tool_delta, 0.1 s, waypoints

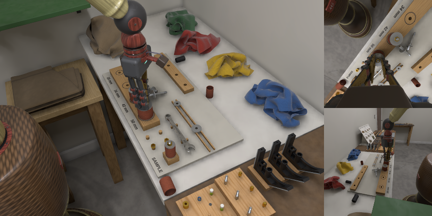R -103 604 670, 0 100 0, 39 0 92, 20. Base. Camera 705, -5 69 72, 100 7 0

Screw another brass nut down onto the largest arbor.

R500500499500500500489 B500500500
